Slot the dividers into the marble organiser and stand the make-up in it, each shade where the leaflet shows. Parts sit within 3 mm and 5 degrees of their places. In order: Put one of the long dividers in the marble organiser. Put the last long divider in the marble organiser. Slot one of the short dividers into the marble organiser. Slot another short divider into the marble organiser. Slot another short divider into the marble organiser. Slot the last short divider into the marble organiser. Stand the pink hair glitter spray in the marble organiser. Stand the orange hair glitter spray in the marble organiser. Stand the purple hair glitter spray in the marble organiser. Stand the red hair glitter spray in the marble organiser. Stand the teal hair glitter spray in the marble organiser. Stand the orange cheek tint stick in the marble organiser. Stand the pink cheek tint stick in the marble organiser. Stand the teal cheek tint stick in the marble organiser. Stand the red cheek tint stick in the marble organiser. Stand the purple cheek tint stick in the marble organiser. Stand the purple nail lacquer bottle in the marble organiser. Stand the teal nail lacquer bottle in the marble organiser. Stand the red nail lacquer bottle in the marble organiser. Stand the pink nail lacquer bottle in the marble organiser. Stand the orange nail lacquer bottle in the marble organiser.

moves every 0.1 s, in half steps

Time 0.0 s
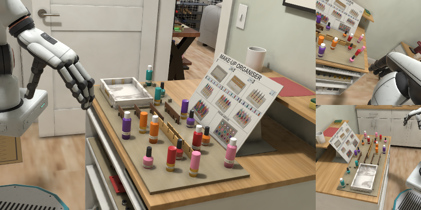C524 R441600481500600500600500493136t521485675i530648677m506649678r482650673l460647646e361517568

hold
hold
Ri501500500m501500500r500485502l500497502
Ri503500500m502500500r501441491l502469509
Rm503500500r502417458l509424494
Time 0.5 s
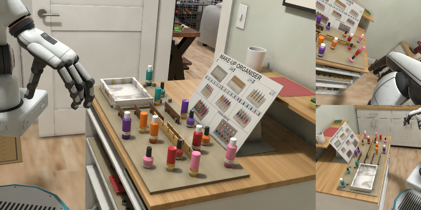C524 R441600481500600500600500493136t521485675i532648677m507649678r483603669l462623654e361517568

Ri502501500r503434425l510416453
Rr501474440l505453435
Rr501495474l502489452
Rr501500497l500500485
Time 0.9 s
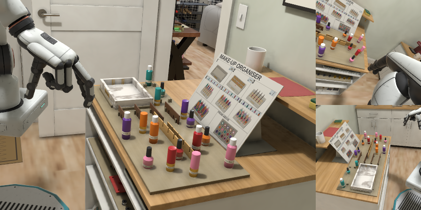C524 R441600481500600500600500493136t521484675i533648677m509649678r485557599l469555591e361517568

Rt501503501i498500500m498499500r501500497l501500495
Rt502509501i498503498m497483501
Rt504522504i498486504m497483501
Rt505539504i501483504m497484501
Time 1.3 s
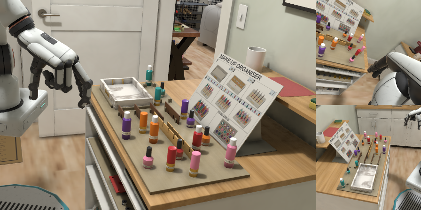C524 R441600481500600500600500493121t524496678i531642679m506635679r486557597l470555586e361517568

Rt504538502i501483504m499487501
Rt504531499i500483502m500487501
Rt502519497i499488501m500488500
Rt501511497i499488500m500488500
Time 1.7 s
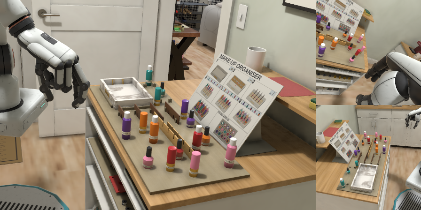C524 R441600481500600500600500493054t529541678i531616683m505617680r486557597l470555586e361517568

Ri500490500m500488500
Ri500491500m501489500
Ri500492499m501488499
Ri500496499m500488499
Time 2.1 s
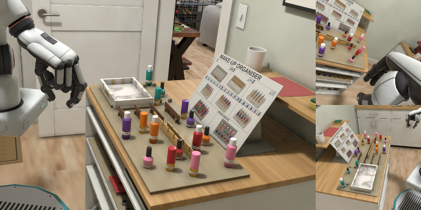C524 R441600481500600500600500493036t529544677i531603683m506601679r486557597l470555586e361517568

Ri500497499m500488498
Ri499495499m500491499
R500504500i499494498
R500516500i500495499e500516500
